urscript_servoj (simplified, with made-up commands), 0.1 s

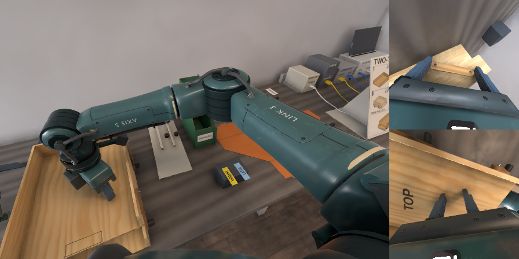R joints 86 0 -96 81 -93 83 142, 420 84 72, 0 0 -100, -86 -50 0, 40. L joints 31 63 -43 95 103 -38 -102, 532 274 56, 53 -62 -58, 74 1 67, 100. Torso joints 343. Base. Head -23 42. Camera 105 -34 498, 68 -30 -67, -40 -92 0
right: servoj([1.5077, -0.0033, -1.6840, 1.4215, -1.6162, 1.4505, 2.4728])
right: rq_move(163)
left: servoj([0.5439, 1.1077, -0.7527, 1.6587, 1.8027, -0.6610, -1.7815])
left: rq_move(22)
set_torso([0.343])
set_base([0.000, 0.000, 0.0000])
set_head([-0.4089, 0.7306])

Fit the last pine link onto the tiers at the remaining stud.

right: servoj([1.4980, -0.0033, -1.6932, 1.4205, -1.6266, 1.4380, 2.4741])
left: servoj([0.5472, 1.1037, -0.7563, 1.6599, 1.7947, -0.6601, -1.7730])
left: rq_move(44)
set_base([0.000, 0.000, -0.0004])
